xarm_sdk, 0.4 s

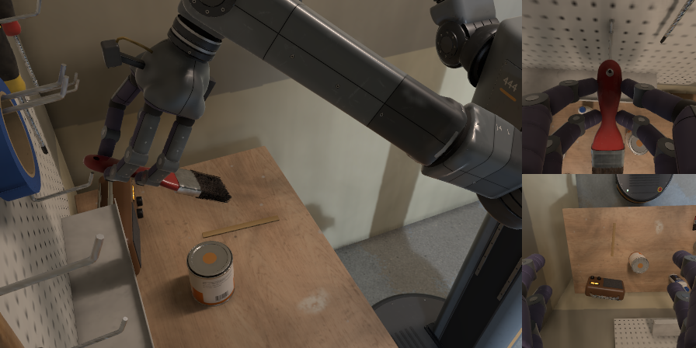R 496 -367 654, 0 0 -100, 0 100 0, 151, tips 22 -87 176, 22 87 176, -22 87 176, -22 -87 176. L 849 -15 591, 57 0 -82, 2 -100 1, 25, tips 22 22 175, 22 -22 175, -22 -18 175, -22 18 175. Camera 865 493 1009, -28 -68 -68, -92 38 0
right.set_servo_cartesian([496.2, -366.7, 653.7, 180.0, 0.0, 180.0])
right.set_gripper_position(850)
right.move_thumb(22.1, -87.4, 176.0)
right.move_index(22.1, 87.2, 176.1)
right.move_middle(-22.1, 87.2, 176.1)
right.move_ring(-22.1, -87.2, 176.1)
left.set_servo_cartesian([849.3, -15.1, 591.3, 179.2, -35.0, 1.6])
left.set_gripper_position(139)
left.move_thumb(22.1, 22.0, 175.0)
left.move_index(22.1, -22.0, 174.8)
left.move_middle(-22.1, -17.5, 175.0)
left.move_ring(-22.1, 18.0, 174.9)

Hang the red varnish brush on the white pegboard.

right.set_servo_cartesian([496.0, -367.5, 653.5, 180.0, 0.0, 179.9])
left.set_servo_cartesian([848.6, -14.8, 585.0, 179.2, -35.0, 1.1])
left.set_gripper_position(57)
left.move_thumb(22.1, 4.8, 168.4)
left.move_index(22.1, 2.9, 164.5)
left.move_middle(-22.1, 7.4, 163.7)
left.move_ring(-22.1, -6.6, 163.6)
